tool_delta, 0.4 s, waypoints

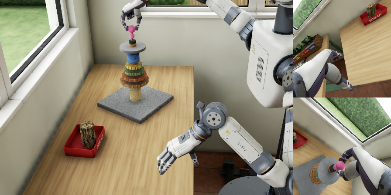R -85 556 1553, 0 100 2, -99 -1 14, 25, tips 15 27 124, 24 67 125, 6 67 125, -10 43 56, -22 42 51. L 80 796 896, 0 100 0, 100 0 10, 96, tips 15 12 123, 21 -106 124, 4 -106 125, -13 -107 122, -28 -104 102. Base. Camera 958, -2 51 86, 100 3 0

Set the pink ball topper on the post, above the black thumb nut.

R500500506500500500486t501515496i499494498m500494497r500499500l501499500 L500500501 B500500500
